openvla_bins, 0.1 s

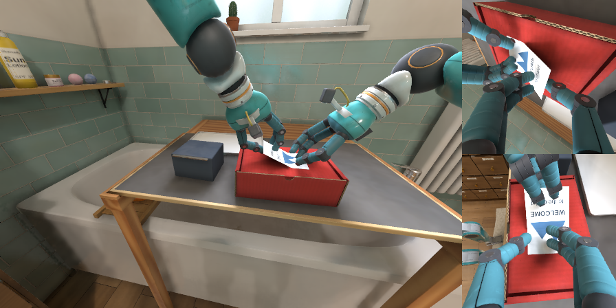R 164 3 365, -64 60 47, 18 -48 86, 22, tips 0 -20 146, 12 19 147, -12 19 147. L 89 -21 380, 50 56 65, -86 41 31, 14, tips 0 16 146, 12 -15 147, -12 -15 146. Base. Head 4 27. Camera 279, 0 -89 -46

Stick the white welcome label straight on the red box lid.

128 129 128 128 128 128 45 128 128 128 128 128 128 128 128 128 128 128 128 128 128 128 29 128 128 128 128 128 128 128 128 128 128 128 128 128 128
